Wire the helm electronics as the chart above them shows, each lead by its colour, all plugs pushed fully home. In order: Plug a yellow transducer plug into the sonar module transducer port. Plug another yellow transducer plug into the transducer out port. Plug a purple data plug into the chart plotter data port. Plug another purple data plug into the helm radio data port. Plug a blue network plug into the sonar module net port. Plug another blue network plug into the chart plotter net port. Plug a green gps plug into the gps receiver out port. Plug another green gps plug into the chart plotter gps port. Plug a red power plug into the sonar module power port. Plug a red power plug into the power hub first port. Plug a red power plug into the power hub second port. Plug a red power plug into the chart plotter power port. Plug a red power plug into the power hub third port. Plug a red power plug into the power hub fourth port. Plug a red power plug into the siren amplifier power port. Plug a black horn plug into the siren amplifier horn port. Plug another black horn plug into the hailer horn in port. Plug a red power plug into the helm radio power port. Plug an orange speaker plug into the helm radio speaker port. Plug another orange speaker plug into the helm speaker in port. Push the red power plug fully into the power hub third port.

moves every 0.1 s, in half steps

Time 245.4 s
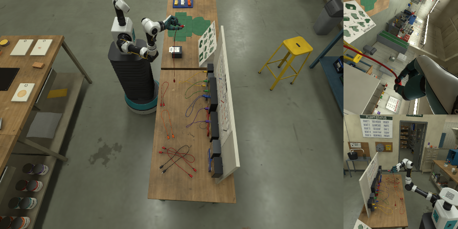C562 R508715537596526494506501600002t516535624i516560625m507545562r490543556l478542551e447773535

R494494499502502499500
R489492496502506499500
R485490494503508497500
R484488493503508497500
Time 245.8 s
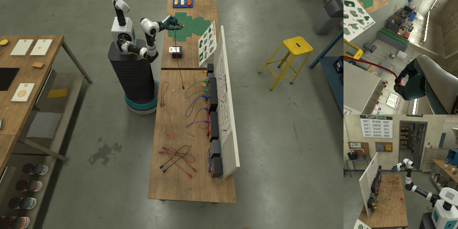C562 R506714536597525491510499600002t516535624i516560625m507545562r490543556l478542551e446773534

R484488493502508496500
R484488493502508496500
R484488493503510497500
R484488493503510497500
